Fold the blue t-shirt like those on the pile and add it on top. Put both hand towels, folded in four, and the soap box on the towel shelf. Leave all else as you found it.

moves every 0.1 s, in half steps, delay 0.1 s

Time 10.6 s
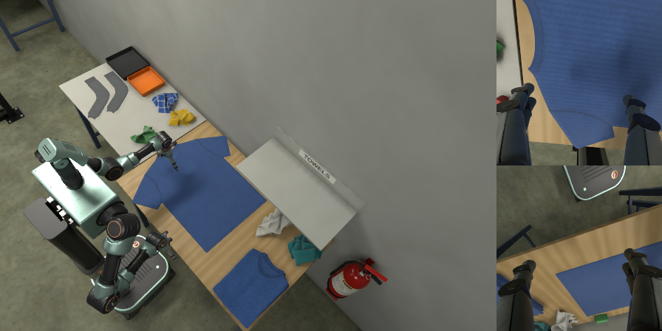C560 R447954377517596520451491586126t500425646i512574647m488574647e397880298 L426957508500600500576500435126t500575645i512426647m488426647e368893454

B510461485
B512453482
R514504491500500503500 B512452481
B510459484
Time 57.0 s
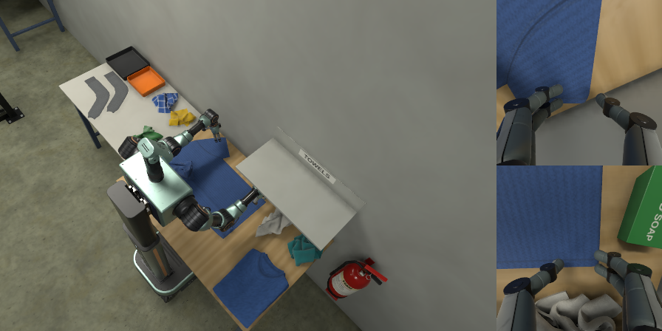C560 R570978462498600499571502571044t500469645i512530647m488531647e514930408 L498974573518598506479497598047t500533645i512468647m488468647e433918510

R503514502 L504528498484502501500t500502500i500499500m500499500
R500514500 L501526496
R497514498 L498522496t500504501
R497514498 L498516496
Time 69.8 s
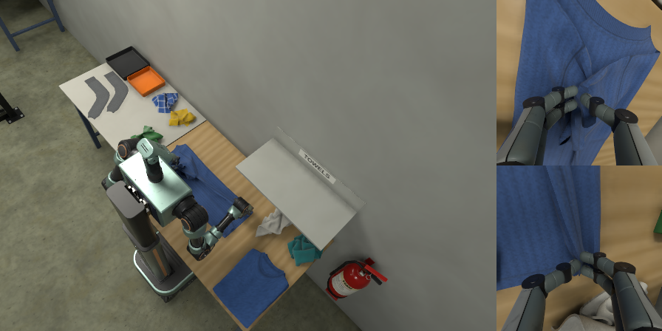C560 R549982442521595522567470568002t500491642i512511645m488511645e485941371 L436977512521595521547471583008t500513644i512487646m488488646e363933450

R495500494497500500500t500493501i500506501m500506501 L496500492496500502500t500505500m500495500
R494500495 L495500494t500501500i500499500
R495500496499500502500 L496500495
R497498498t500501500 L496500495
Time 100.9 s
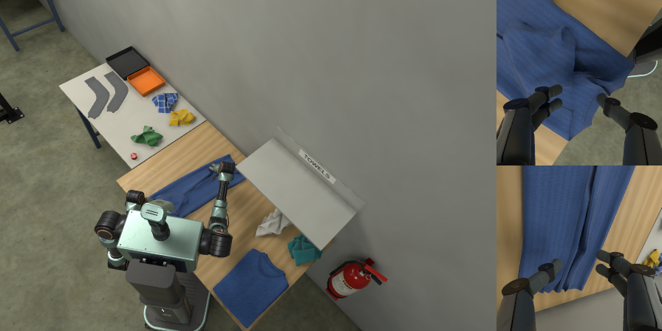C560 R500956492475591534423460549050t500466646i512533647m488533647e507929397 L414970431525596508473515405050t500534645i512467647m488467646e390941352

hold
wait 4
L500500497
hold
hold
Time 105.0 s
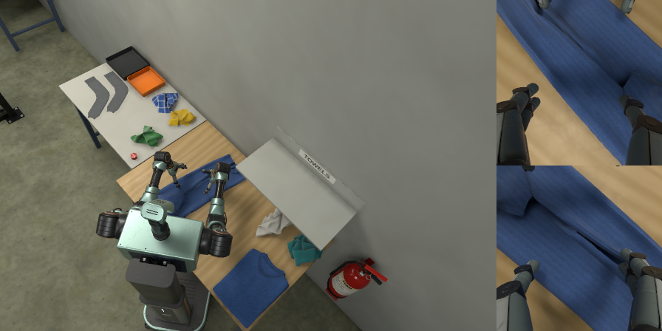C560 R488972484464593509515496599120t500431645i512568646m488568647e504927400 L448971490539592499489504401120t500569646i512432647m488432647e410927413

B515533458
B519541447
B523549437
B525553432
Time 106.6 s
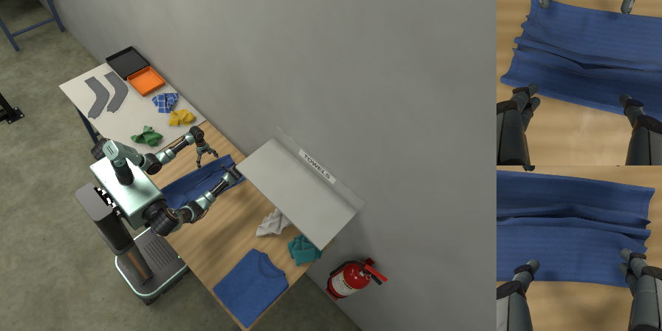C560 R514972491478593529574496568120t500431645i512568646m488568647e473927415 L486971521530592474429503430120t500569646i512432647m488432647e408927484

hold
hold
hold
hold
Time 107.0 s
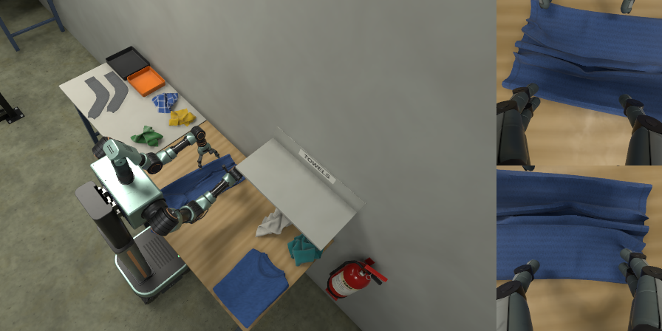C560 R515972490478593530574496567120t500431645i512568646m488568647e473927415 L487971520530592474428503431120t500569646i512432647m488432647e409927485

R500506500500504500500 L504506498500506500500
R502514497500508500500 L509514491500510500500
R502522494500508500500 L512520487500514500500
R502524494500508500500 L511524488501516498500
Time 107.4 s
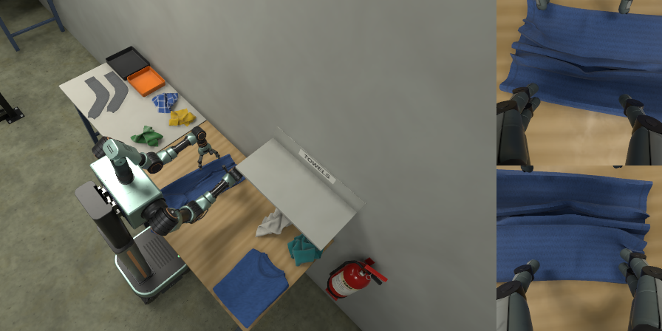C560 R515974490479593530576496565120t500431645i512568646m488568647e473928415 L488973520528592473425503433120t500569646i512432647m488432647e410926485

R502526497 L506530495501512498500
R500526500 L501532498500506500500
R498524499 L498528499
R498518499 L498520499
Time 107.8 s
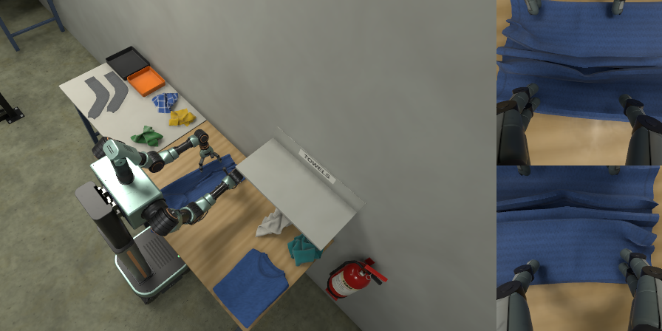C560 R516980490479593531578497562120t500431645i512568646m488568647e473928414 L490979518526592470420503440120t500569646i512432647m488432647e412925487

R498508499 L497512498
hold
hold
hold
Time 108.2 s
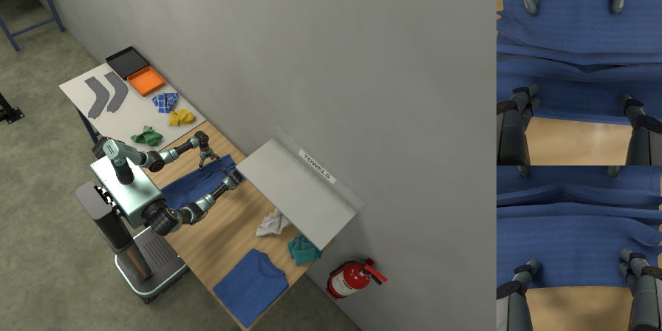C560 R516982490480593531578496562120t500431645i512568646m488568647e473928413 L490983518526592470420503440120t500569646i512432647m488432647e411925487

hold
hold
L500496497
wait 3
R498500499
L498500499
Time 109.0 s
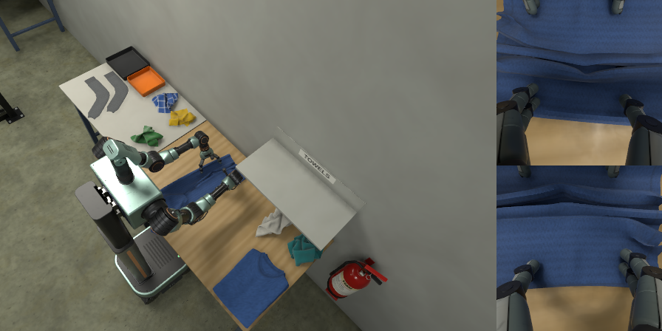C560 R516982490480593531578496562120t500431645i512568646m488568647e473928413 L490982518526592470420503440120t500569646i512432647m488432647e411925487

R498500499
R498500499 L500502497
R498502499
R497502500 L500500497
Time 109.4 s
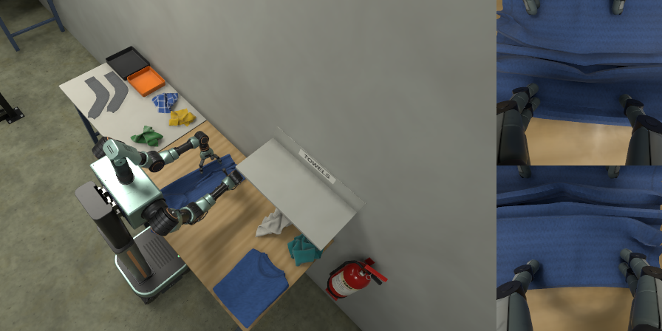C560 R516983490480593531578496562120t500431645i512568646m488568647e473928413 L490983518526592470420503440120t500569646i512432647m488432647e412925487

R497502500 L500500497
L500502497
R497502500 L500502497
hold
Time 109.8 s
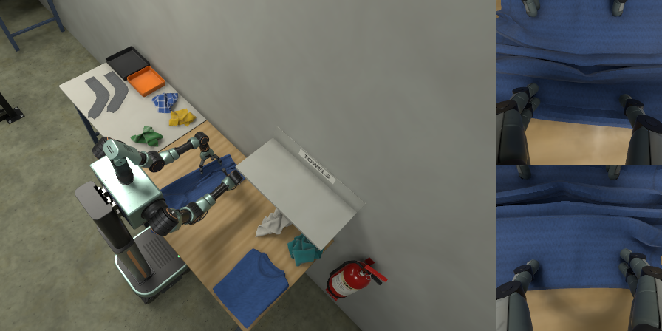C560 R515984490480593531578496562120t500431645i512568646m488568647e472928414 L490984518526592470420503440120t500569646i512432647m488432647e412925487

L500502497
Rm500499499
R498502499 L498500499
hold
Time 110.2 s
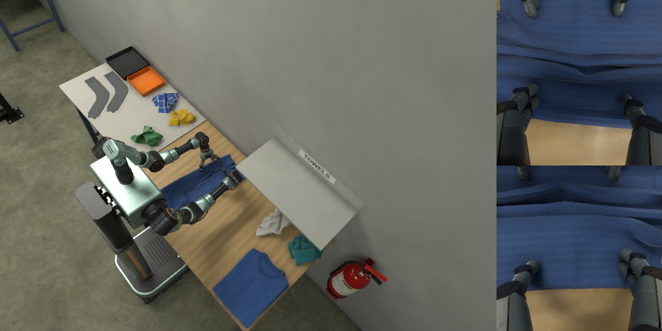C560 R515984490480593531578496562120t500431645i512568646m488568646e473928414 L490984518526592471420503440120t500569646i512432647m488432647e412924487

R498500499 L498500499m500500499
L500502497
Rt500501501m500499501
Lt500499500m500499500
hold
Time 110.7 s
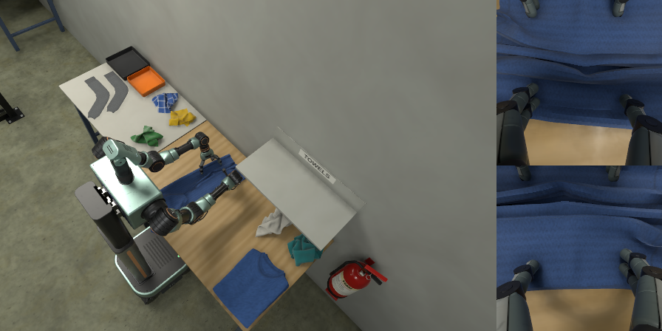C560 R515984490480593531578497562120t500431646i512568646m488568646e473928414 L491984518526592470420503440120t500570645i512432647m488432646e412924487

L498500499
Rm500499501 Lt500499500
L497500500
L496500502m500501501
L495500504500498500500
L494502505
L492502504500498500500
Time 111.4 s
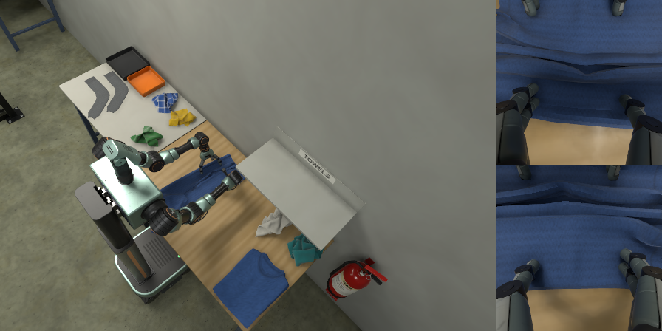C560 R515984490480593531578497562120t500431646i512568646m488568647e473928414 L490984518526592470420503440120t500569645i512432647m488431647e412925487

Rt500501499 L491502506500498500500
L490504507500496500500
R498502499 L490504507
L489504509
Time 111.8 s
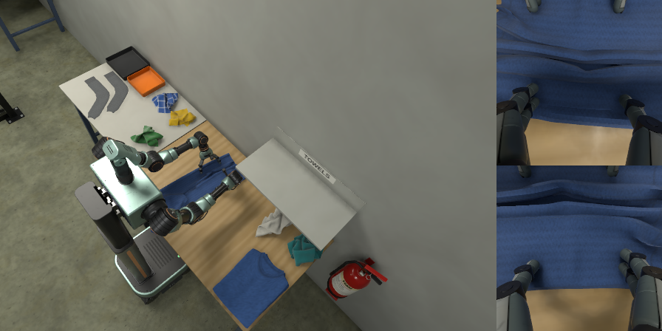C560 R515984490480593531578496562120t500431645i512568646m488568647e473928414 L489984519527592471421504438120t500569645i512432647m488431647e411925487

R500500497t500500501 L487504511502496501500m500502500
Rm500498500 L487506511
R498502499 L487506508500496500500
L487506508t500499501
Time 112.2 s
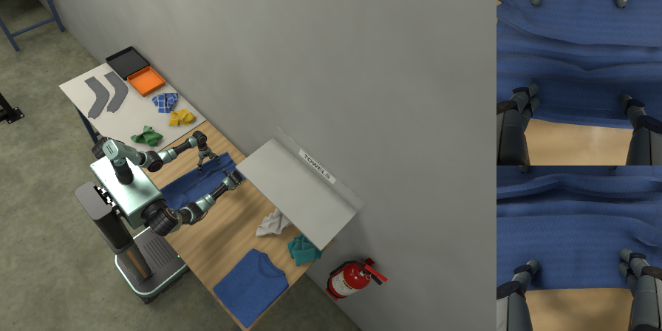C560 R515984490480593531578496562120t500431645i512568646m488568647e473928414 L488984521528592472423504437120t500569645i512432647m488432646e409926488

R500502497 L487506508
L489506509502498501500
L490506507
Rm500499500 L488506506500498500500
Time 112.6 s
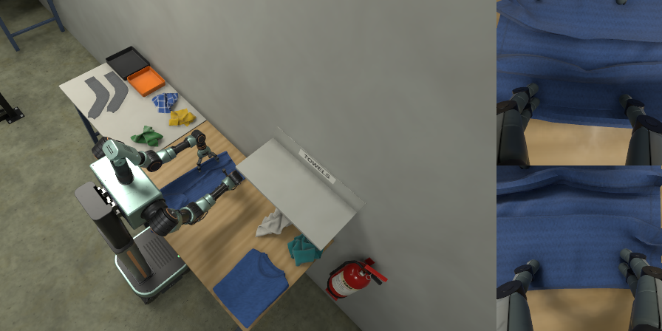C560 R516984490480593531578496562120t500431646i512568646m488568647e473928414 L486984522528592472424504436120t500570645i512432647m488432646e408926488

L488506506500498500500m500502501
hold
hold
hold
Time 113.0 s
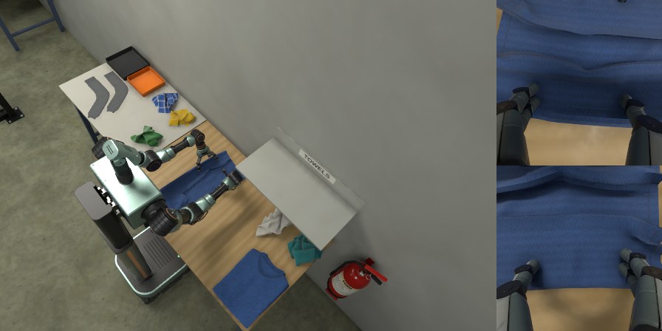C560 R516984490479593531578497562120t500431646i512568646m488568646e473928414 L485984523528592472424504435120t500569646i512432647m488432647e407927489

hold
Rt500501500
R500492497m500499501 L494498501
R500478497 L494482501
R498466499t500508500i500491500m500490500 L496470502t500491500i500509500m500509500
R497460500503500500500t500512500i500487500m500488500 L498462499t500489500i500512500m500511500
R497464498507500493500i500488500m500489500 L498464496505500494500t500490500i500512500m500511500
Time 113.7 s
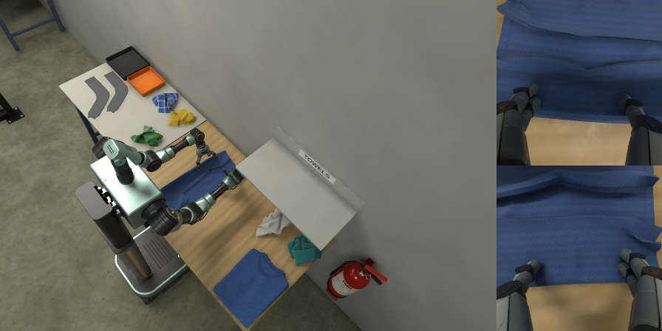C560 R516981490479593531578497562115t500433646i512566647m488565647e472928414 L484982524528592472425503435115t500567646i512434647m488435647e407927488

R495470494515498486500t500507500i500488500m500489500 L495470494512500484500t500493500i500512500m500511500
R490476490523494482500t500504500i500487500m500489500 L490474490516502474500t500495500i500512500m500511500
R487476488526494477500t500504500i500489500m500489500 L485474487518502471500t500495500i500511500m500511500
R483476483528494475500t500506500i500495500m500496500 L481476482519500470500t500494499i500505500m500504500
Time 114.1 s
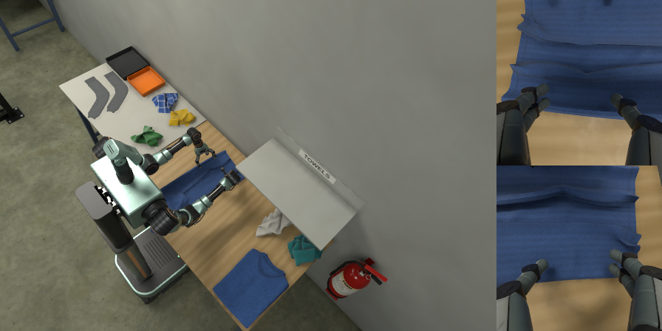C560 R515974489486591540576484562088t500445646i512550646m488550647e467932410 L484975523538590479425516436089t500555646i512450647m488449647e402932483

R479478478528494475500t500508500i500497500m500496500 L479478478521500468500t500493499i500504500m500504500
R474482474529494477500t500506500i500499500m500500499 L474482474521502468500t500492500m500503500
R471486469530494475500t500511500i500488499m500488499 L469484471521502468500t500490500i500512499m500511499
R469488468528494475500t500500499i500499500m500499500 L469486468519500470500t500499500i500501500m500502500
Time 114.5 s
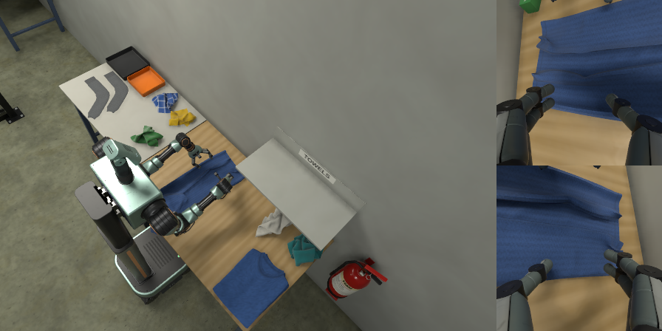C560 R511970485500581558569458559075t500452646i512544646m488544647e454939399 L480970519557582492431542441075t500548645i512456647m488455647e390939470

R469490468524494478500t500502499 L467490467517500473500i500499500
R469494468521494481500t500499500 L469494468516502474500t500501500m500496500
R471496469520496482500t500501500m500502500 L471496472515502476500
R474498471519496484500 L473498473512500479500
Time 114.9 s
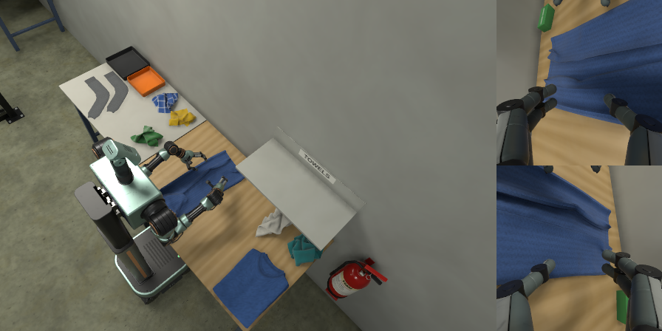C560 R505967479509569572557437552070t500455645i512542646m488542647e440941386 L474968512572569502442563448070t500546646i512458646m488458647e376942456

R475498472518496486500 L473498473511500481500i500499500
R481498479511498491500 L479498478509500487500
R490500490505500496500
hold
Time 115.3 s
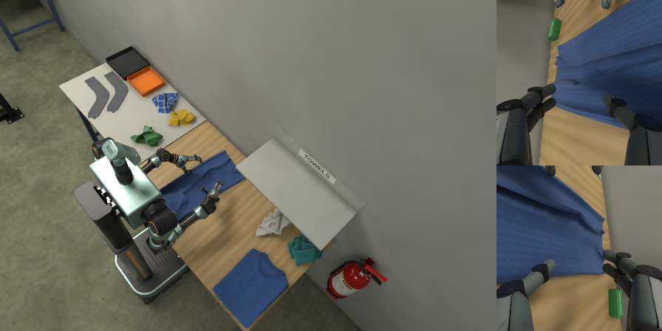C560 R500967473513558580550426546070t500456645i512543646m488543647e432941376 L469967507581559507450574454070t500544646i512457646m488457647e366941447

hold
hold
hold
L497498498
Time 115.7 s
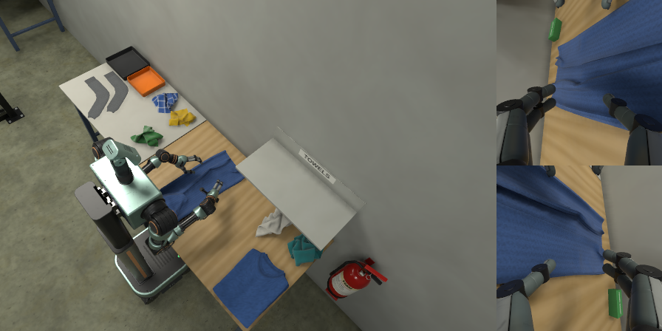C560 R500967474514558580550426545070t500456645i512543646m488543647e432941375 L469968507581558508451574455070t500544646i512457646m488457647e366941446

L497500498
hold
hold
hold
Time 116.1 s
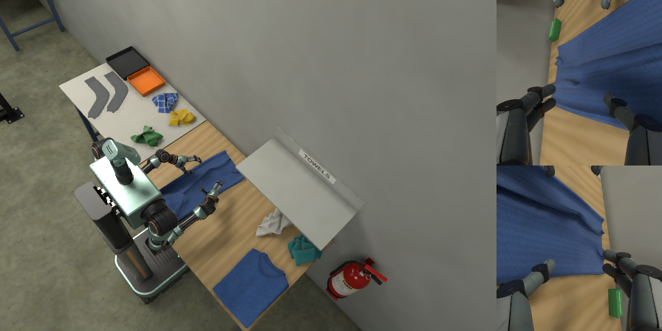C560 R500967473514558580550426545070t500456645i512543646m488543647e432941375 L469968507581558508451574455070t500544646i512457646m488457647e366941446

hold
B495500500
B487500501
B477500501
B468501501
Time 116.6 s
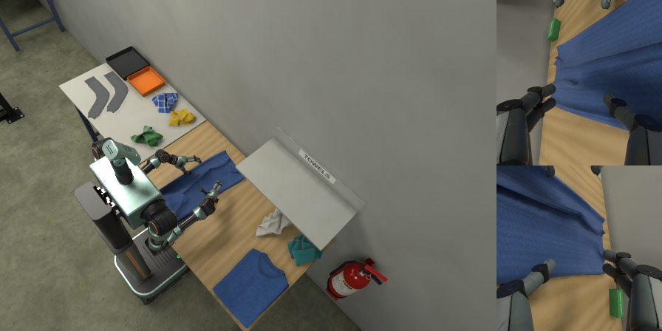C560 R499967473513558580550426545070t500456645i512543646m488543647e430941374 L468968506581559508450574454070t500544646i512457646m488457647e364941445

L495494494 B458501502
B451502503
R497496498 B445502503
B439502503
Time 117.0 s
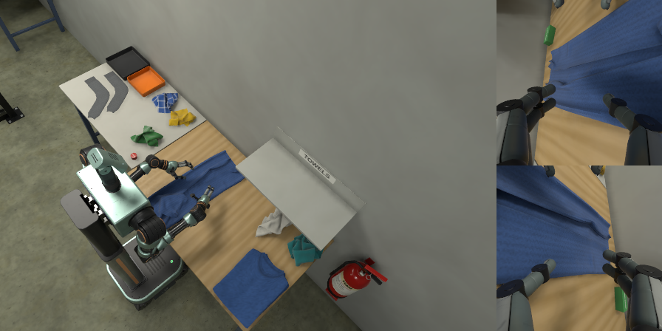C560 R483967460513558581549426545070t500456645i512543646m488543647e413940359 L452967493581558508451574454070t500544646i512457646m488457647e347940429

B434501503
B432501503
B429502504
B429502504
